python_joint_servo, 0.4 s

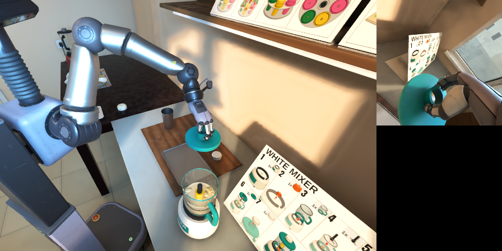R joints 157 0 -56 107 -21 -51 88, 270 -506 306, 0 0 -100, -61 -79 0, 35, tips 13 14 104, 20 61 105, 4 61 105, -8 36 47. Torso joints 755. Base. Camera -191 -677 726, 70 35 -62, 44 -90 -1
arm.servo_j([2.740, -0.005, -0.979, 1.874, -0.374, -0.898, 1.536])
arm.gripper.move(0.035)
arm.move_thumb(0.013, 0.014, 0.104)
arm.move_index(0.020, 0.061, 0.105)
arm.move_middle(0.004, 0.061, 0.105)
arm.move_ring(-0.008, 0.036, 0.047)
torso.move(0.755)
base.move(0.000, 0.000, 0.000)

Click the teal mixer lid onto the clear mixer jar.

arm.servo_j([2.696, 0.057, -1.130, 1.793, -0.304, -1.068, 1.647])
arm.gripper.move(0.020)
arm.move_thumb(0.014, 0.037, 0.099)
arm.move_index(0.019, 0.049, 0.103)
arm.move_middle(0.004, 0.049, 0.101)
